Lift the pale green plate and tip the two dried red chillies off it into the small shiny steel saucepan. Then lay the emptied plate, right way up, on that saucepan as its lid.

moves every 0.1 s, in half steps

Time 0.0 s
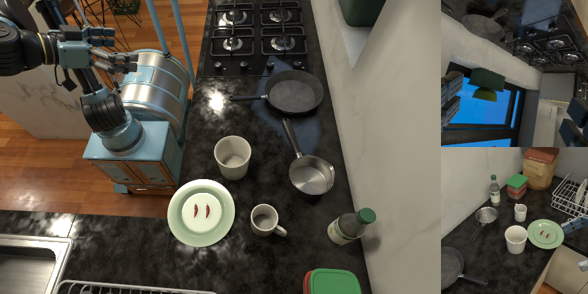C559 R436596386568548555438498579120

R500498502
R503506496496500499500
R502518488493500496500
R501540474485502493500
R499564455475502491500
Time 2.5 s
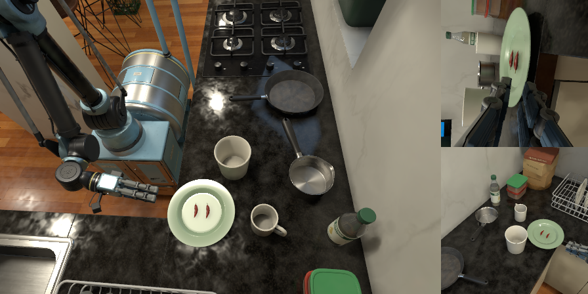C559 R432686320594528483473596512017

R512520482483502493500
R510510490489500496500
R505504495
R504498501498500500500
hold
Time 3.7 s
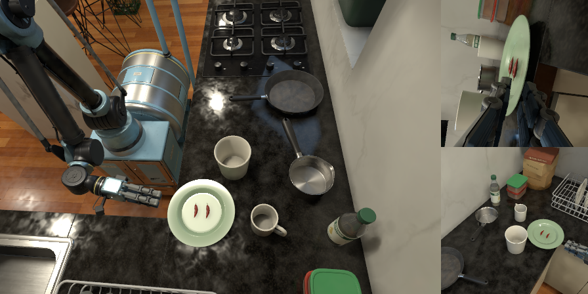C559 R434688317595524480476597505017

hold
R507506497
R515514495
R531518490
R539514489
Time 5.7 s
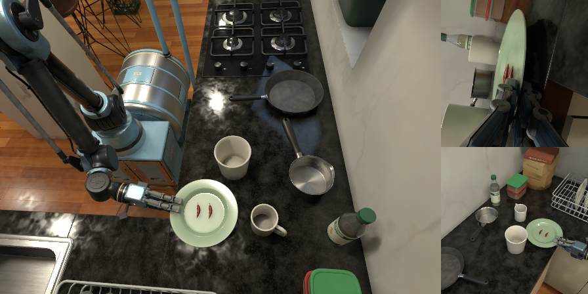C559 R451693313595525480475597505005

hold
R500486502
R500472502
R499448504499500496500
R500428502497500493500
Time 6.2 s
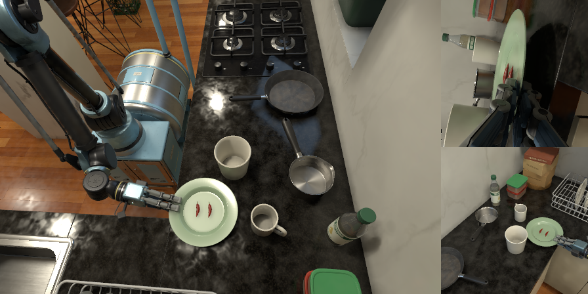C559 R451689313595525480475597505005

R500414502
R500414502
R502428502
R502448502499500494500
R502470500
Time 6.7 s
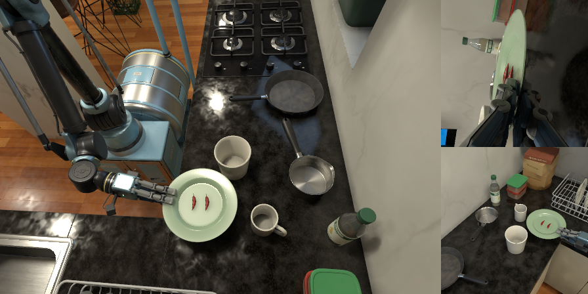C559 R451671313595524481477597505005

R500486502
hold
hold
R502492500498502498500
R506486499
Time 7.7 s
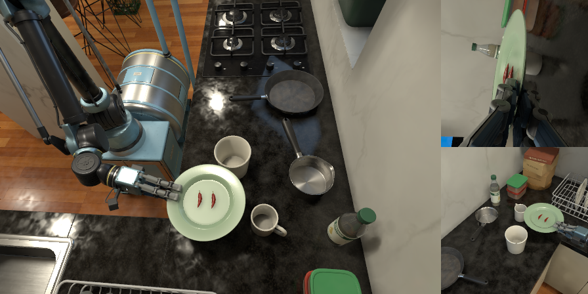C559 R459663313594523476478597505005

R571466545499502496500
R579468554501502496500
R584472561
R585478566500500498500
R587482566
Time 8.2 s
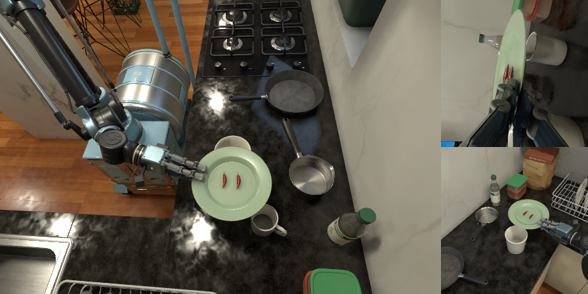C559 R478656325594523473478597506005

R586486568501498504500
R586490568504498513500
R583492565504496519500
R578492560506496520500
R565494552505496517500
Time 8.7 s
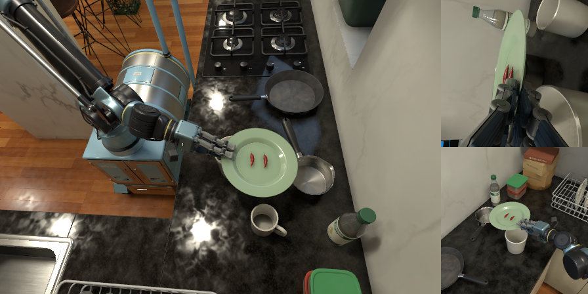C559 R499654340590536475465593509005

R553494543503498515500
R537496532502498511500
R524496521503498505500
R512498513
R505498507500500498500
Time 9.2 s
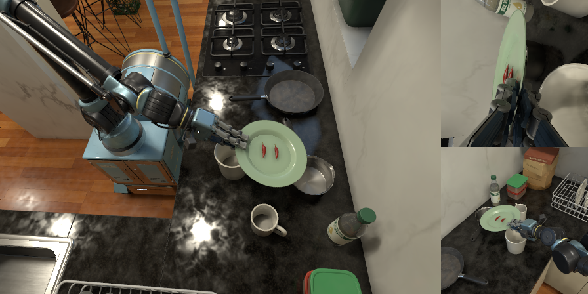C559 R508654347586545477457589512005

hold
hold
hold
hold
hold
R501498506
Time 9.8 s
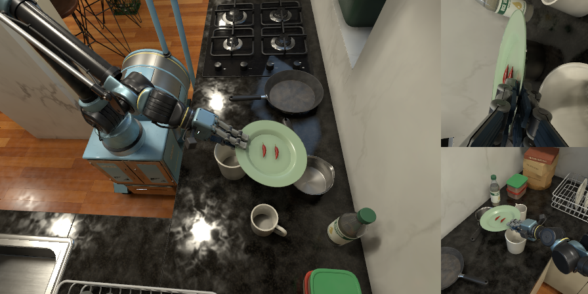C559 R508654347586545477457589512005

hold
hold
hold
R504492503500500502500
R505486503500500508500
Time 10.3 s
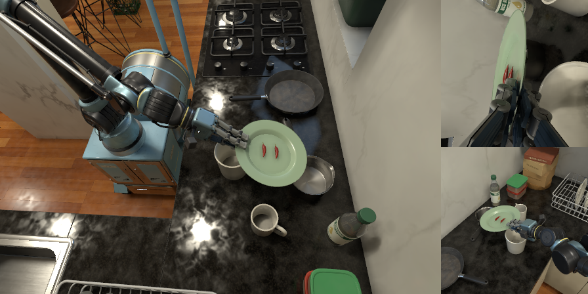C559 R508654347586546477456589512005

R512478502503500517500
R516472499506500522500
R523470496507500526500
R525470495509500528500
R529472496508500530500
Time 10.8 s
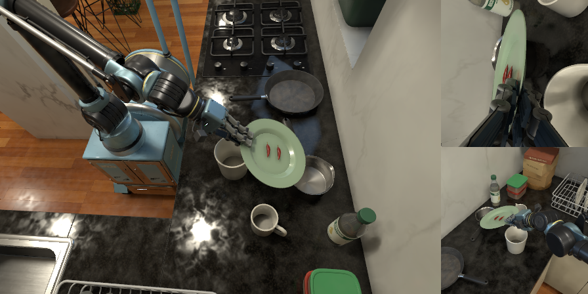C559 R512648346574565480437576517005

R534472494508500530500
R538470493506500530500
R542466492506500530500
R547460491508500530500
R551456490508500530500
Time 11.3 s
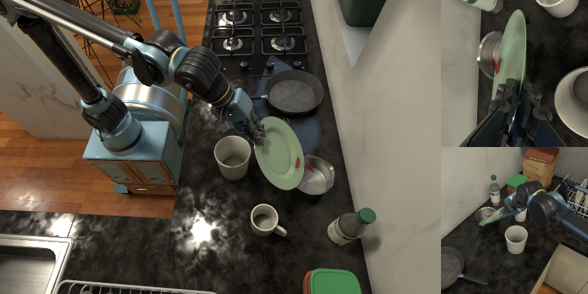C559 R521640343551585486418553522005

R555456489508500530500
R557458489508500530500
R560460487508498530500
R559464489508498530500
R557470489506500530500
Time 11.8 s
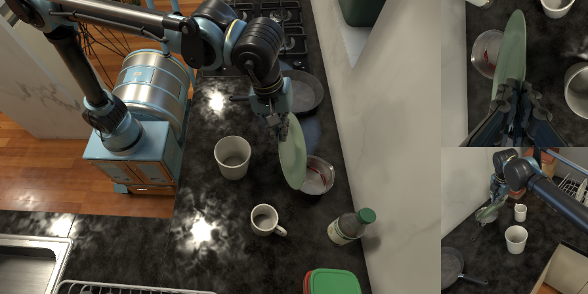C559 R535631339524597494406525525005

R553474490507500528500
R540482492504500519500
R525488495504500511500
R510492500501500504500
hold
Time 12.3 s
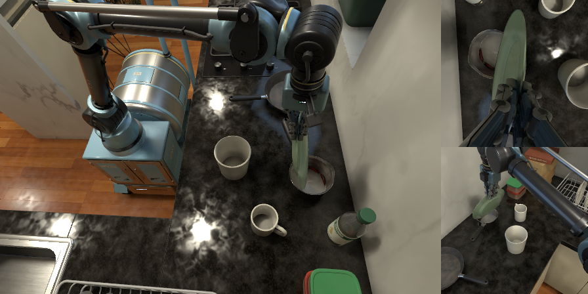C559 R544627337508600498404508526005

R502496502
R502498502
hold
hold
R497498504498504498500
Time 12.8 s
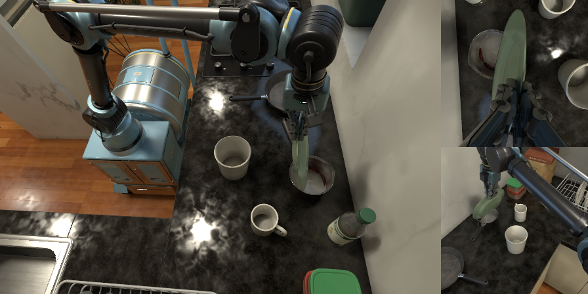C559 R544627337508600498404508525005

R495502505498508491500
R492508509493512482500
R489512512491518474500
R491518516489522471500
R493524517488524469500
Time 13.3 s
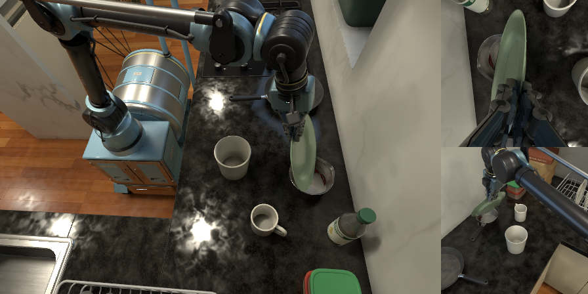C559 R542631339523597491410525536005

R496528520486522469500
R498530520484522468500
R502534521484520468500
R504540521482520470500
R506544520480520469500
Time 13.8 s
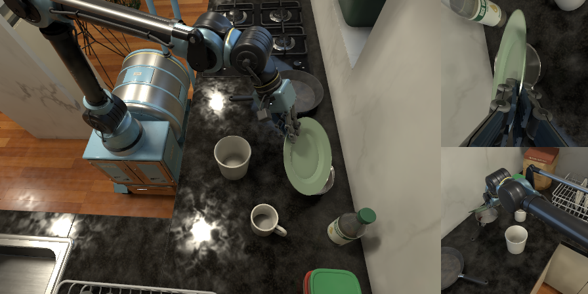C559 R542640343544585471428553546005

R508546520480518469500
R508550520478516469500
R508554520478512469500
R509556516476510469500
R507556514476508469500
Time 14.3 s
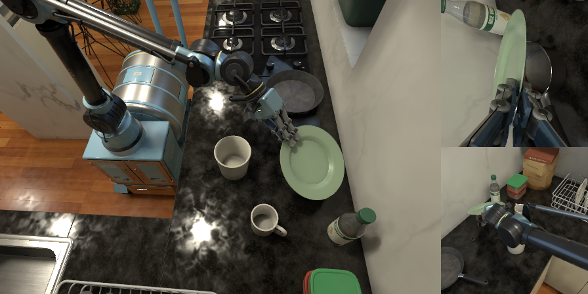C559 R544653346559563449452578541005

R507558514473508470500
R508560512473506470500
R508566510471502470500
R507568507473500472500
R503562507478500477500
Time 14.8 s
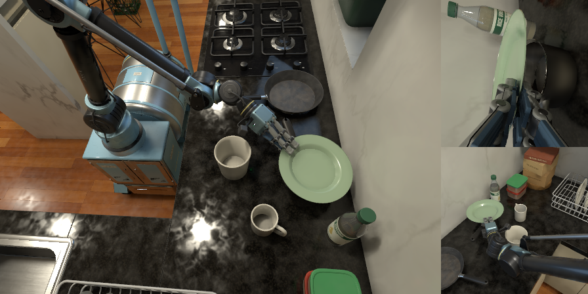C559 R546669348570531435477595521005

R501548504487500485500
R499530504493500493500
R500516502497500495500
hold
hold
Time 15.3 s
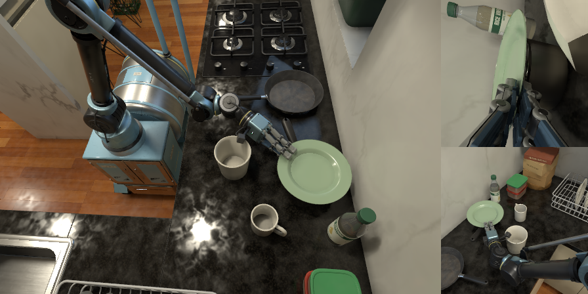C559 R546677349572521434485598515005

R502500502500500502500
hold
hold
R501502496
R500504490
hold
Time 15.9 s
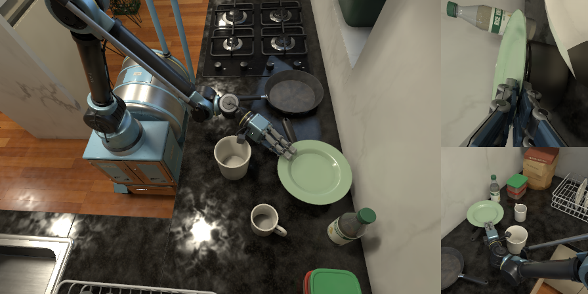C559 R546677348572521434485598515005

R501502496
hold
hold
hold
R502500502500500502516
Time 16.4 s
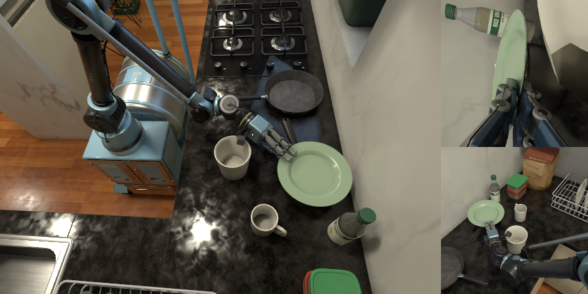C559 R546677347572522434485598515005

hold
hold
hold
R497498505
R490498510
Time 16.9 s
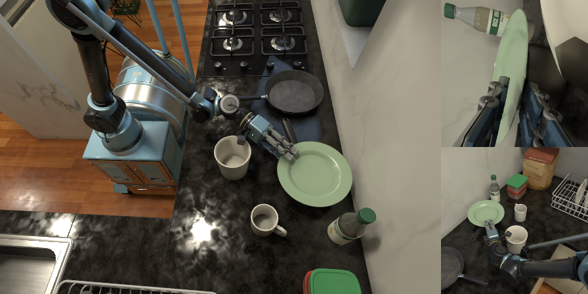C559 R546677347571522434484597516022

R480496520
R469494531
R459490541
R452486546
R450472549500500500540
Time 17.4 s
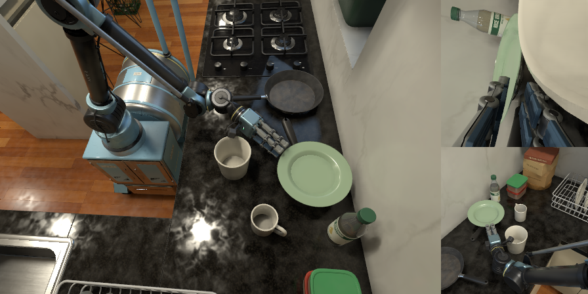C559 R538676355571522434484598515022

R449450551498500500540
R453436544500500500540
R464432536500500500540
R477440524500500500540
R489456514498500500540
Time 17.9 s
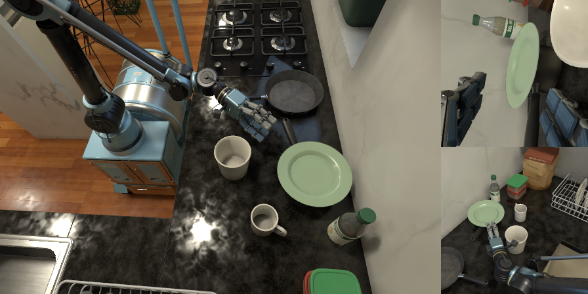C559 R528662364571523434484597516086

R495476505498500500534
R501490504
hold
R502498502
hold
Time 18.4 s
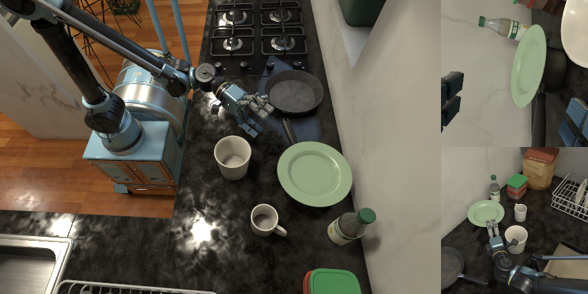C559 R527659365571522433484598515120

hold
hold
hold
hold
hold
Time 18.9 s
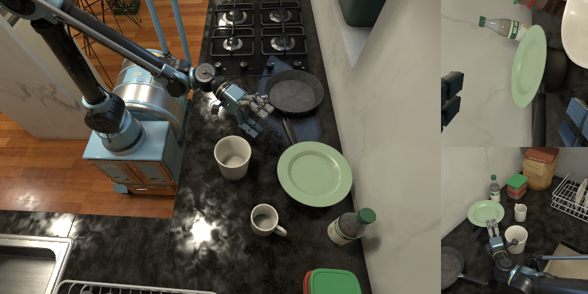C559 R527659365571522433484598515120

hold
hold
hold
hold
hold
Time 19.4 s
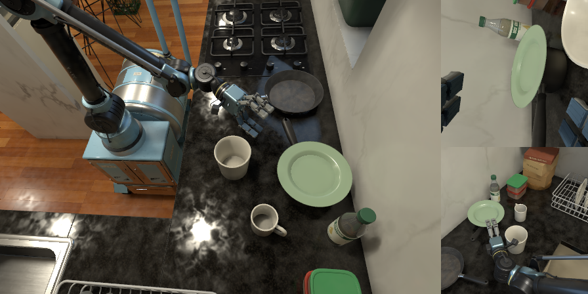C559 R527659365571522433484598515120

done
